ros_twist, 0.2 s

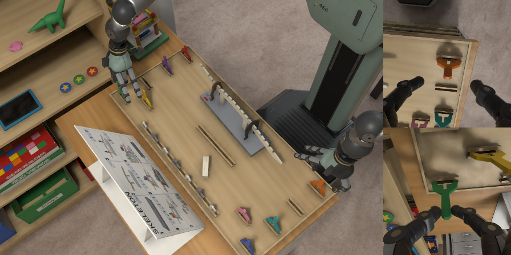R 739 -391 116, 26 3 -97, 0 100 3, 12, tips 0 -17 145, 23 100 131, 0 13 147, -23 102 129. L 441 313 123, 9 -4 -100, 0 100 -4, 66, tips 0 43 145, 23 -102 130, 0 -41 147, -23 -102 129. Base. Camera 971 438 1258, -25 -40 -88, -79 61 -5

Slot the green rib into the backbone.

right_twist: {linear: {x: 0.003, y: -0.001, z: 0.011}, angular: {x: 0.00, y: 0.00, z: 0.00}}
right_gripper: {position: 0.000}
right_thumb: {thumb_x: 0.000, thumb_y: -0.001, thumb_z: 0.000}
right_index: {index_x: 0.000, index_y: 0.000, index_z: 0.000}
right_middle: {middle_x: 0.000, middle_y: 0.004, middle_z: -0.004}
right_ring: {ring_x: 0.000, ring_y: 0.000, ring_z: 0.000}
left_twist: {linear: {x: 0.000, y: 0.000, z: 0.000}, angular: {x: 0.00, y: 0.00, z: 0.00}}
left_gripper: {position: 0.067}
left_thumb: {thumb_x: 0.000, thumb_y: 0.000, thumb_z: 0.000}
left_index: {index_x: 0.000, index_y: 0.000, index_z: 0.000}
left_middle: {middle_x: 0.000, middle_y: 0.000, middle_z: 0.000}
left_ring: {ring_x: 0.000, ring_y: 0.000, ring_z: 0.000}
cmd_vel: {linear: {x: 0.000, y: 0.000}, angular: {z: 0.00}}
